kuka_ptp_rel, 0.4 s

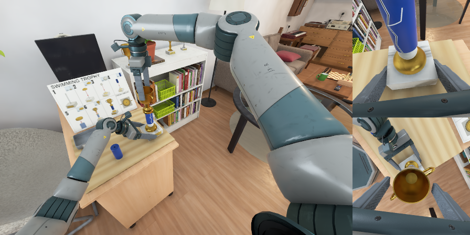R joints 110 16 -106 67 -68 88 162, 722 -99 297, 0 1 -100, 91 -41 -1, 102. L joints 42 8 -36 77 -119 68 -39, 718 -87 29, 22 -73 -64, -96 -29 0, 100. Torso joints 652. Camera 136 -31 635, 70 -27 -66, -36 -93 0

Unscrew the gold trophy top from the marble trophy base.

R: PTP_REL {A1 -0.09, A2 -0.09, A3 0.11, A4 -0.19, A5 -0.03, A6 0.13, A7 -0.94}
R: GRIP(70.5)
L: GRIP(89.6)
